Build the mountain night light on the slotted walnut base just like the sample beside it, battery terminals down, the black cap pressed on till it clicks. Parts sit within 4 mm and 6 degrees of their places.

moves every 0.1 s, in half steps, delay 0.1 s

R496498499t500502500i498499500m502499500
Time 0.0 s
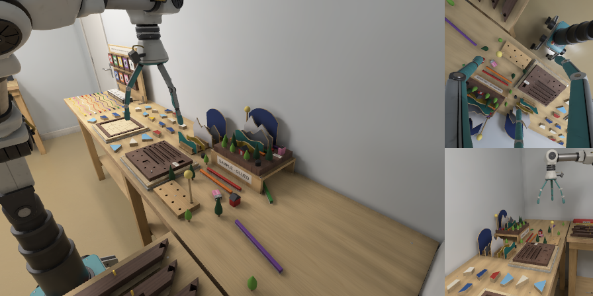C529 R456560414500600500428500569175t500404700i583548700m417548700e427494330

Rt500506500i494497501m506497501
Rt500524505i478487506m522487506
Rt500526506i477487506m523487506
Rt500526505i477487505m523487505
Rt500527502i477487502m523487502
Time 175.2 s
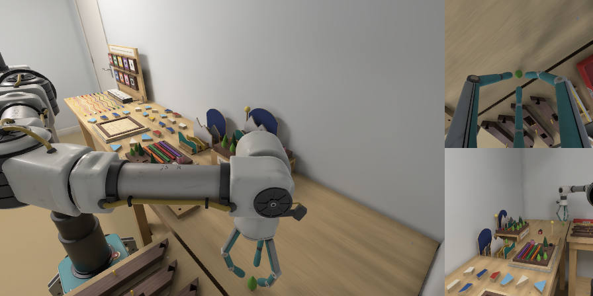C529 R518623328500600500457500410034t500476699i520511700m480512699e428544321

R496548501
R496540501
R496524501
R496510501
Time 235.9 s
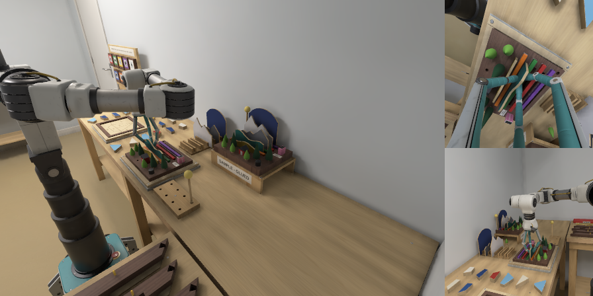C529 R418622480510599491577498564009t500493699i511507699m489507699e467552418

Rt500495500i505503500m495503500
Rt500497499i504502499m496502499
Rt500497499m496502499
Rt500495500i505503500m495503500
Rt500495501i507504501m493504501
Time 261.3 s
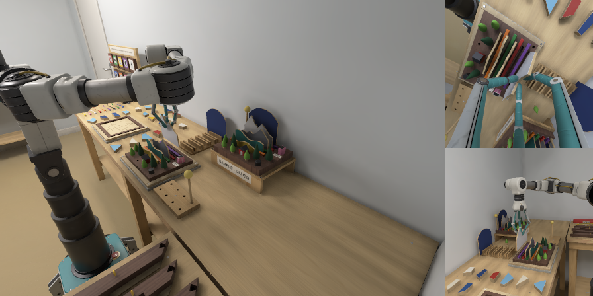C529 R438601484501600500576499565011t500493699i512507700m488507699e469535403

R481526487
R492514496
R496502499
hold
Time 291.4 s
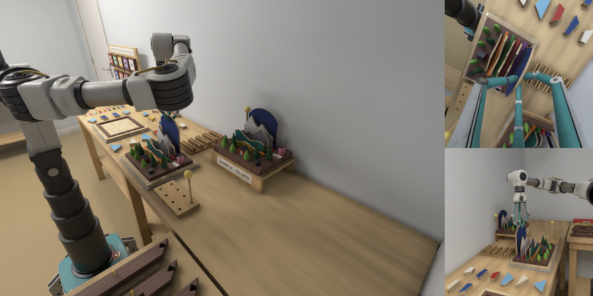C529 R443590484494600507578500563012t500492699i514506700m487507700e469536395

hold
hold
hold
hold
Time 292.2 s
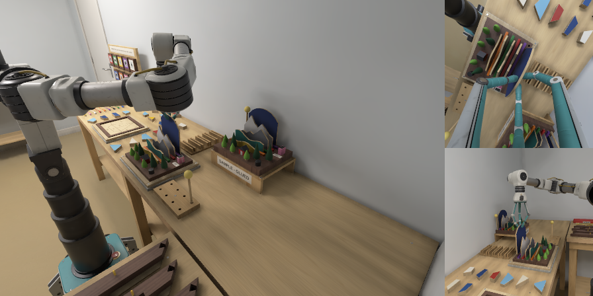C529 R444590483493599508578500563012t500492699i514506700m487507700e469536394

R496498501501500502500
R496500501
R496504501
R496504501
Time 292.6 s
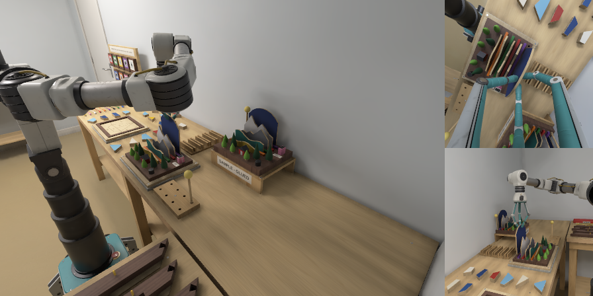C529 R443590484493599508578500563012t500492699i514506700m487507700e469537394

R496504501
R499502503
R498502501
R495500497
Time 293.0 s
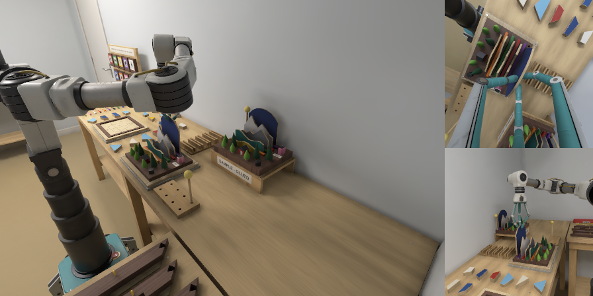C529 R443591484493599508578501563012t500492699i514506700m487507700e469537394

R492500496
R495502497497500497500
R497504503496502495500
R494504508494500494500
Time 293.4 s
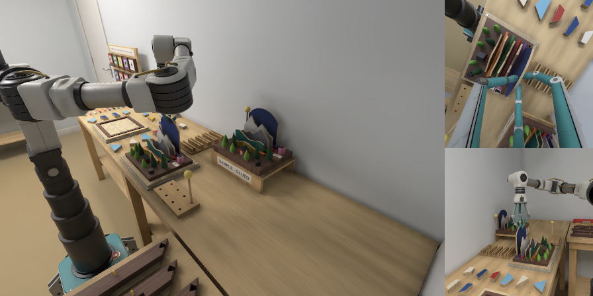C529 R443592483493599508578500563012t500492699i514506700m487507700e469537393

R491502511494500494500
R487502511494500494500
R484502509494500494500
R483504507496500493500
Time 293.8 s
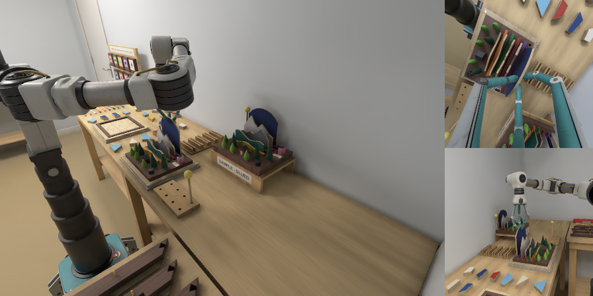C529 R443593485496600505578500563012t500492699i514506700m487507700e469536398

R485506505498496494500
R487508500501494496500
R493510498
R495512497
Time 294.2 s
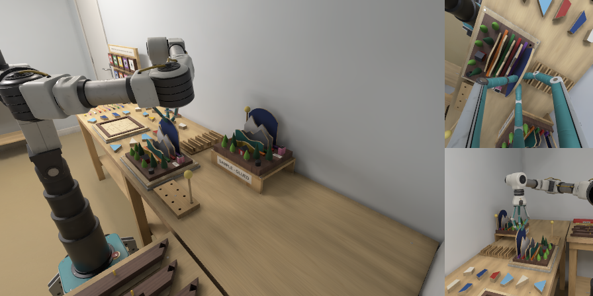C529 R441594485500600503577498564012t500492699i514506700m487507699e469536401

R496508499502500499500
R496504501
hold
hold
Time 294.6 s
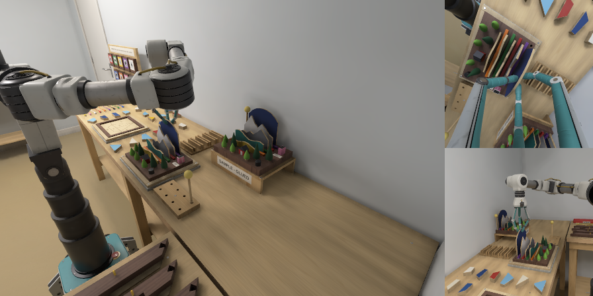C529 R441596485500600504576497564012t500492699i514506700m487507699e469537400

Rt500496499i505503500m495503500
Ri505503499m495503499
Ri504502499m496502499
Rt500495500i505503500m495503500
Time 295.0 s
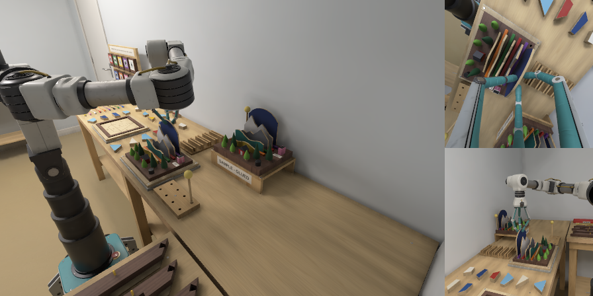C529 R441596485500600504576497564021t500489698i518508699m483509699e469537400

Rt500493501i507505501m493505501
R497498499t500492501i507505501m493505501
Rt500493501i506505500m493505501
Ri506505500m493504500
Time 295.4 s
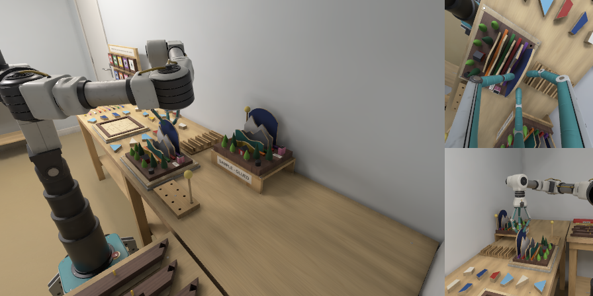C529 R441596485500600504576497564037t500481699i525513700m476514700e469537400

Ri506504500m493504500
R496498501i507504500m493504500
Rm495503500
Ri504502500
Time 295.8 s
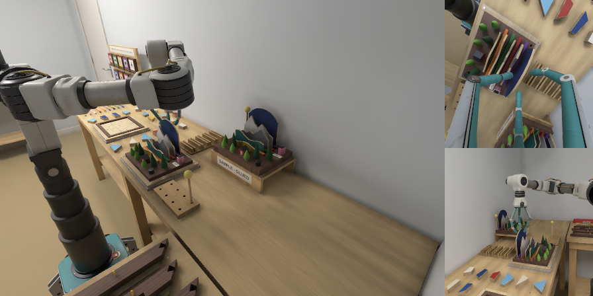C529 R441596485500600504576497564052t500478699i532519700m467519700e469537400

hold
hold
R496476499t500497500i494497500m505497500
R497452497i489494500m510494500
R503422482500508500500i489494500m511494500
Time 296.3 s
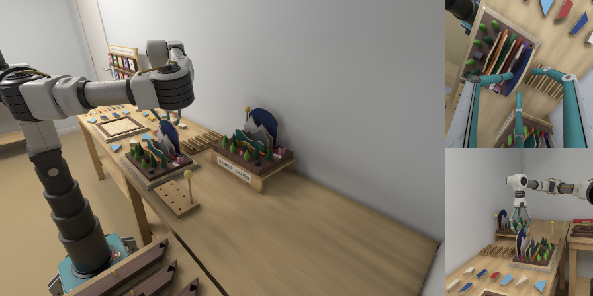C529 R441596485500600504576497564054t500477699i534519700m466519700e469537400

R511412461498520501500t500502499i498499499m502499499
R528424422498538501500t500508498i493496497m507496497e491468419
R539446389499554503500t500501500i498499500m502499500
R548470365499564503500t500504499i490494498m510495498
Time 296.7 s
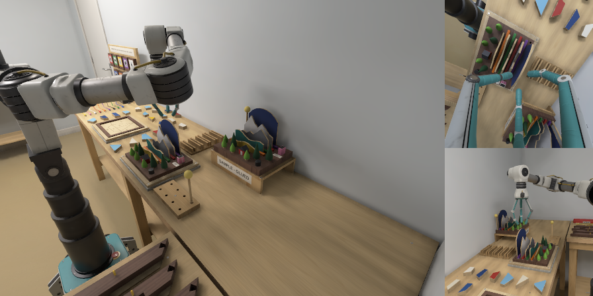C529 R443583480500600504582498557040t500478698i524514699m475514699e469532395

R551482356497568503500t500494501i501500501m500500501
R551490356497570503500m499501501
R551494356496570501500
R549498357496570501500
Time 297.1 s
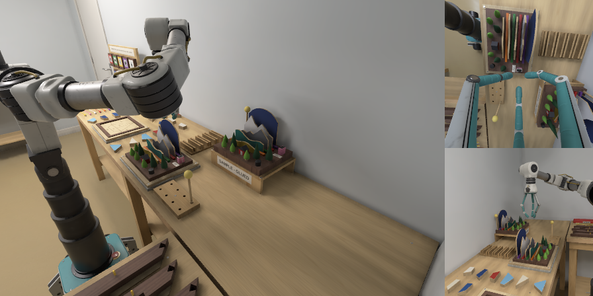C529 R452579456500600503598500522035t500476699i521512699m479512699e464532370

R549504357496570501500
R550516359496570501500
R549528361496568501500
R548542365496566501500
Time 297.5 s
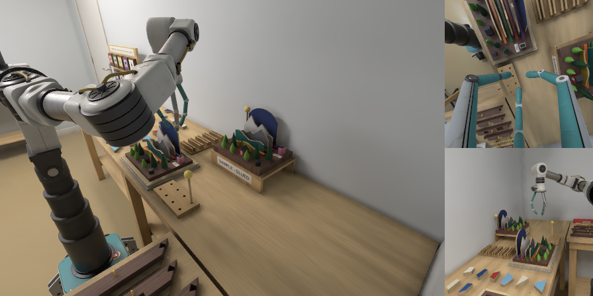C529 R461580432500600502598501480038t500474699i522512699m478513699e453536347

R545554370496564501500
R541560382496558499500
R535560397497550499500e423518430
R525556425497536499500e443514451
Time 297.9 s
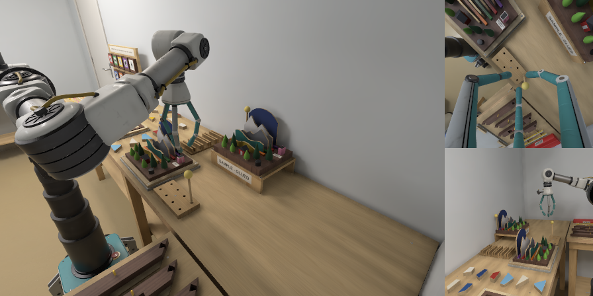C529 R470588409499600501584501445038t500474699i522512699m478513699e439540330

R516548451497524499500e460512466
R507530477e479506481
R501514491499506498500
hold
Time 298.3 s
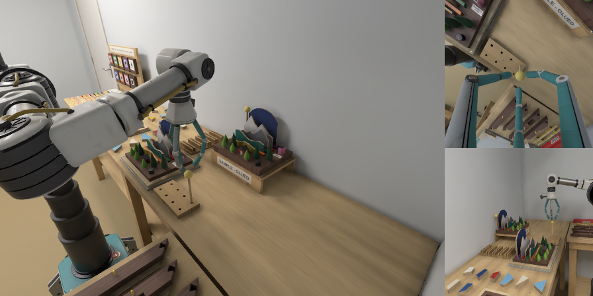C529 R474597399499600500573500431038t500474699i522512699m478513699e431542323

hold
hold
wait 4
R497496503
hold
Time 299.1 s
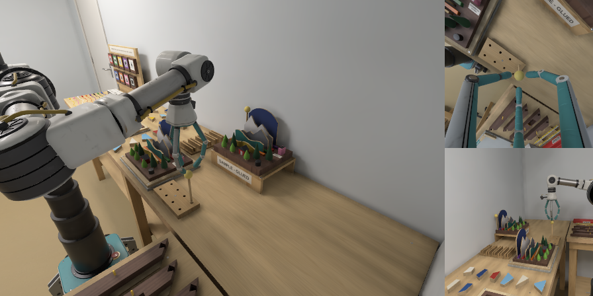C529 R474598398500600500572500431038t500474699i522512699m478513699e431542323

hold
hold
R496512501
R497528503501500502500
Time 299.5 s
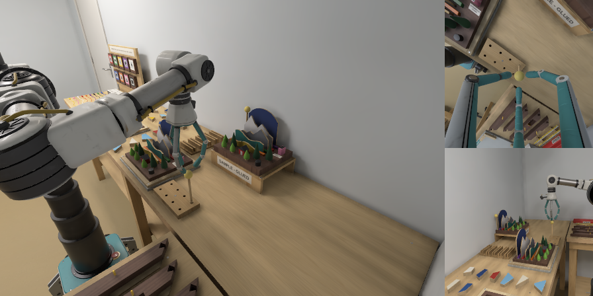C529 R474598399500600500572500431038t500474699i522512699m478513699e431542323

R497542503
R499542503
R498528501
hold
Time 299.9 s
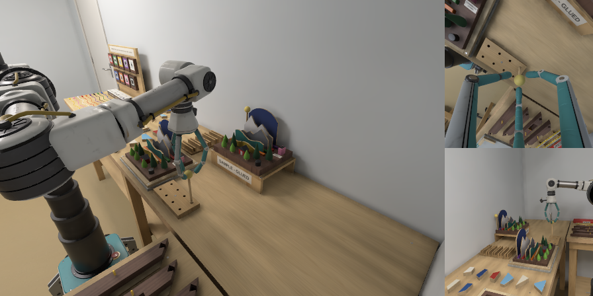C529 R474604399499600500572501431038t500474699i522512699m478513699e431542323

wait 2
Rt500502500i498500500m502499500
Rt500504500i497498500m504497500
hold
Rt500504500i497498500m504497500
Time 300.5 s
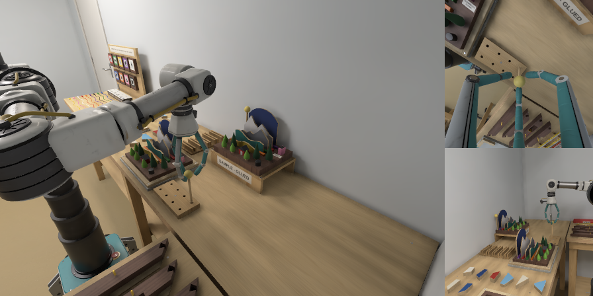C529 R474605399499600500572501431034t500476699i521512699m480512699e431542323

Rt500504500i497499500m504498500
Rt500504500i497499500m504498500
Rt500504500i497498500m504498500
Rt500504500i497498500m501500500
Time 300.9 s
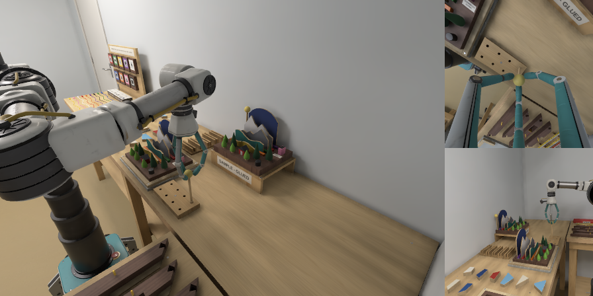C529 R474605399499600500572501431025t500481699i517510699m485509699e430542323

Rt500502499m504498498
Rt500505498i492495497m509494496
Rt500509497i487493495m514491495
Rt500510497i487493495
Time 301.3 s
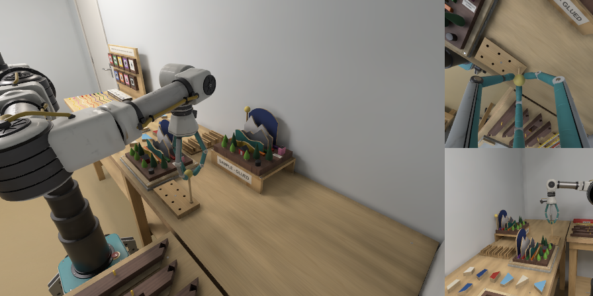C529 R474605399499600500572501431022t500483699i517509699m486508699e430542323

R496494501
R496474501
R494450508m513493495
R483428533
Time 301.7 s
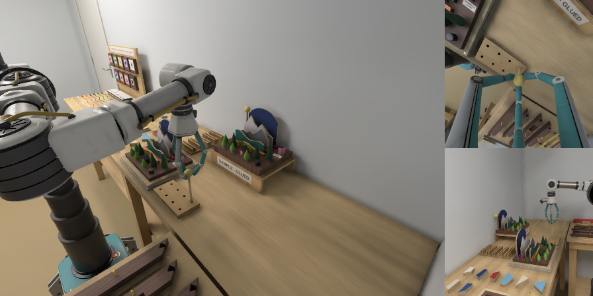C529 R474605399499600500572501431021t500483699i515509699m486508699e431542323

R468418565
R454420600500502500500
R444424622500504500500
R438428635
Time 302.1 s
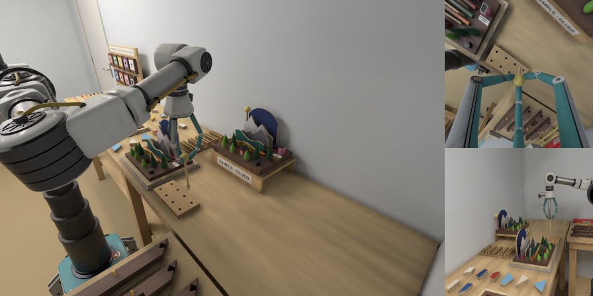C529 R470592408499600500572501431021t500484699i516509699m486508699e437541328

R434428638500504500500e588472607
R434428636500504500500e581460619
R434428636500504500500e575456625
R434430636500504500500
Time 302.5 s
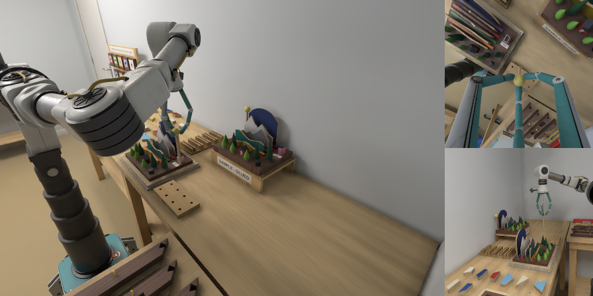C529 R460581430499600500570500429021t500484699i516509699m486508699e453536347

R434430636500504500500
R434430636e540434640
R434430636500504500500e522416631
R434428636e507404628
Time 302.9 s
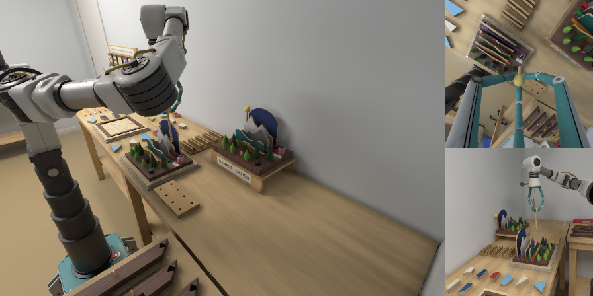C529 R449569453499600499569500427021t500484699i516509699m486508699e464527373

R434430636502504499500e493404624
R436430636502504499500e480406624
R436432636502504499500e473420628
R434442636502504499500e468436632
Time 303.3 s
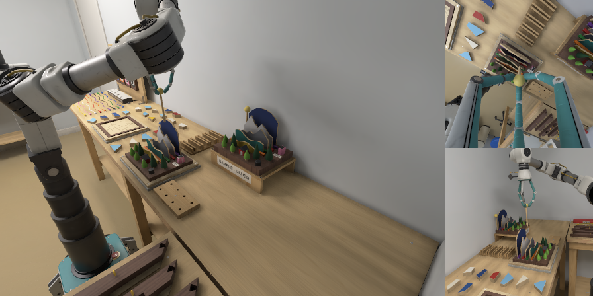C529 R439557476499600499567500426021t500484699i516509699m486508699e464510396

R435464634
R445522612502502499500
R461580582502502499500
R478630545
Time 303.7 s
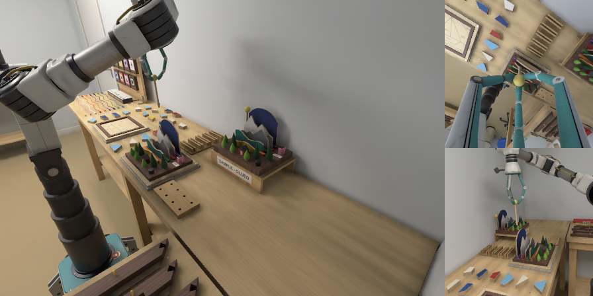C529 R428551499500600499566500425021t500484699i516509699m486508699e458501419

R491650518e526568509
R496650501e526566496
R497638497
R495612497
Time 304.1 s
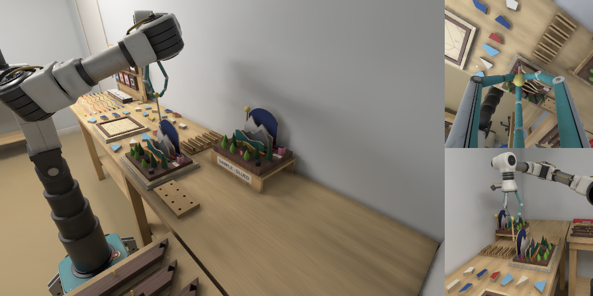C529 R426575505500600499565500424021t500484699i516509699m486508699e461510424

R496586499
R496550501
R496522499500500500500
hold
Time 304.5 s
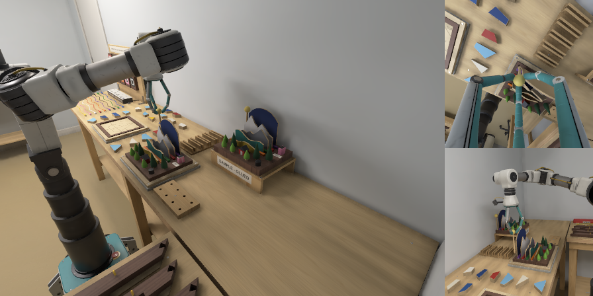C529 R426591504500600500565500424021t500484699i516509699m486508699e463518424

hold
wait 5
R496500501
R498506501
R498510501503502501500
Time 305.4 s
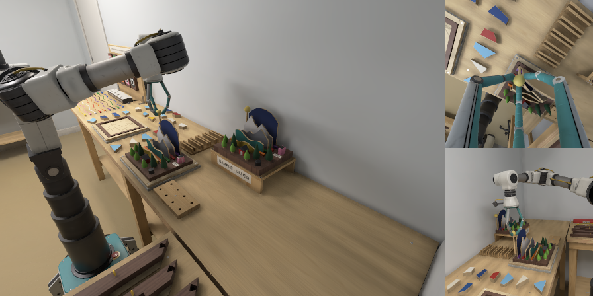C529 R426592504499600500565500424021t500484699i516509699m486508699e463519424

R498512501
R497512499
R496512499
R496512499
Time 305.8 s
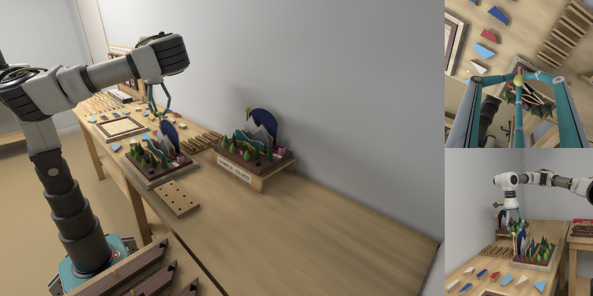C529 R426594504499600501565501424021t500484699i516509699m486508699e464520424

R496510501
R496508501
R496506501
R496506499
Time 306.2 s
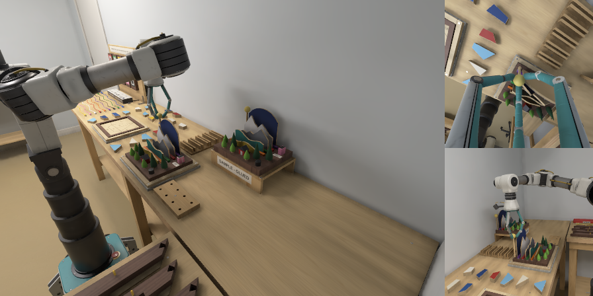C529 R426596504499600501565501424021t500484699i516509699m486508699e464521424

R497504499
R497504499
R498502501
R496504501
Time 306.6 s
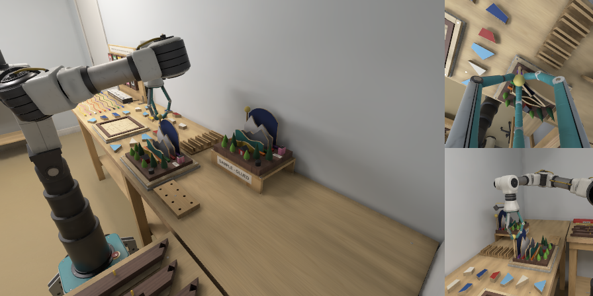C529 R426597504499600501565502424021t500484699i516509699m486508699e464522424

R496504501
R496506501
R497508499
R497510499i487493495m513494495
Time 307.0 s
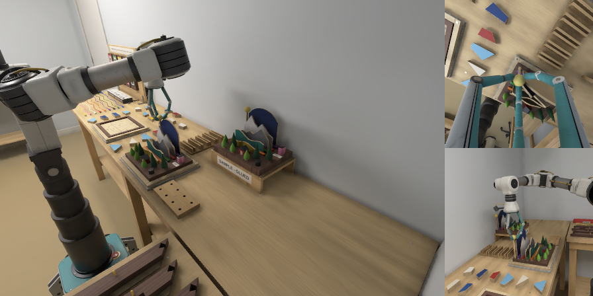C529 R426599504499600501565502424021t500484699i516509699m486508699e464522424

R497510499
R496508501
R496504501
hold
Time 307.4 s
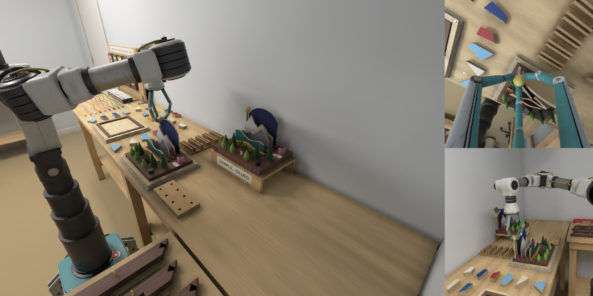C529 R426600504499600501565501424020t500484699i515509699m486508699e465523424

hold
hold
hold
hold
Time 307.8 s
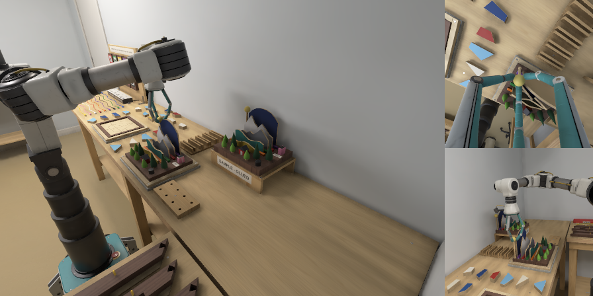C529 R426601504499600501565501424020t500484699i515509698m486508699e465523424

R497498499
hold
hold
hold
Rt500506498i491495497m509495497
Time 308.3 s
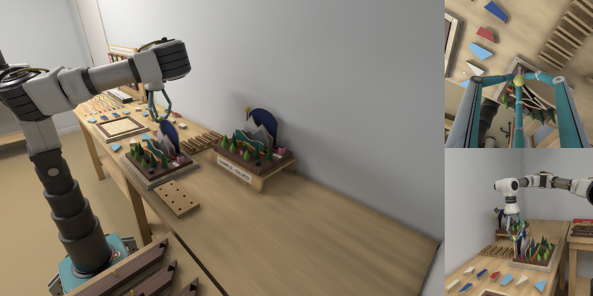C529 R426601504499600501565501424022t500483698i516509699m486508699e465523424

Rt500502499i497499499m503499499
Rt500499500i501500500m499500500
Rt500499500i501501500m499501500
Rt500498500i502501500m499501500
Rt500498500i502501500m498501500
Rt500496500i503502500m497502500
Rt500496500i502501500m496502500
Rm496502500
Rt500498501i501500501
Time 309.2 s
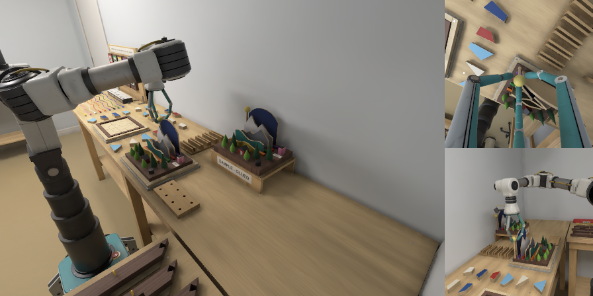C529 R426601504499600501565501424031t500478699i520512699m482511699e465523424

hold
hold
hold
hold
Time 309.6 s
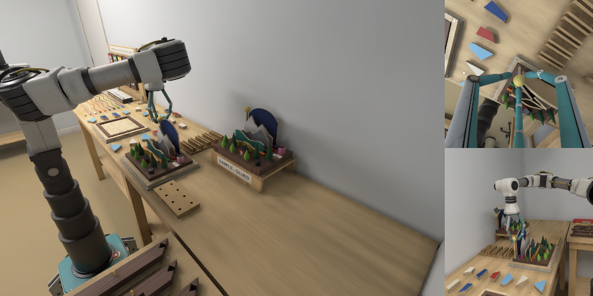C529 R426601504499600501565501424035t500476700i521512700m479512699e465523424

hold
hold
hold
hold
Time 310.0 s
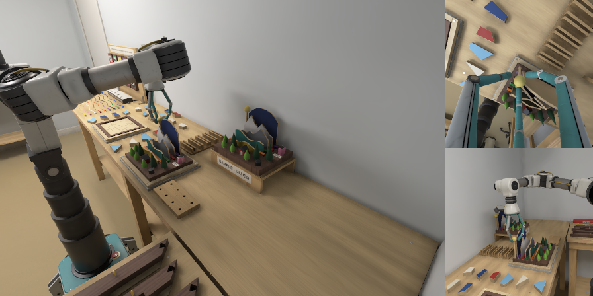C529 R426601504499600501565501424035t500476700i521512700m479512699e465523424

hold
hold
hold
hold
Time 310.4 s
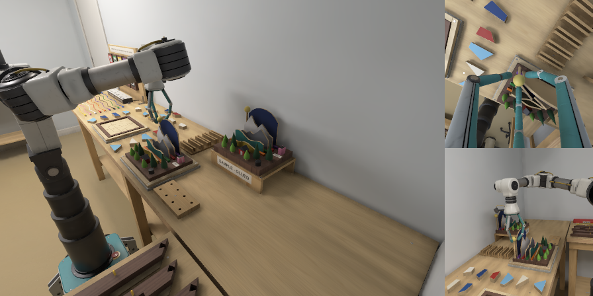C529 R426601504499600501565501424035t500476700i521512700m479512699e465523424

R496496501
R496480501
R496460501
R497434505e492464496
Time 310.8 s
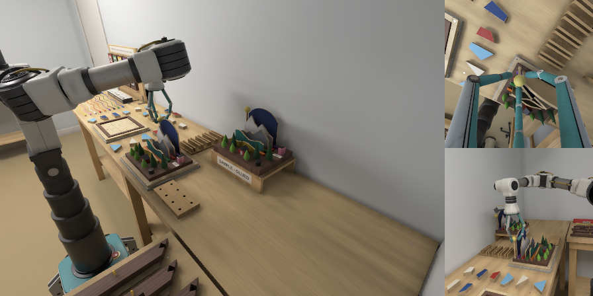C529 R426600504499600501565501424035t500476700i521512700m479512699e465523424

R500418513e487458506
R504414532
R507420548497500499500
R508436552
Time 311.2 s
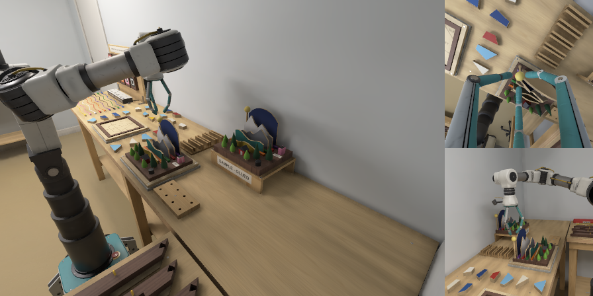C529 R426588506499600501565502424035t500476700i521512700m479512699e463517425

R503448543
R500468525
R499484511
hold
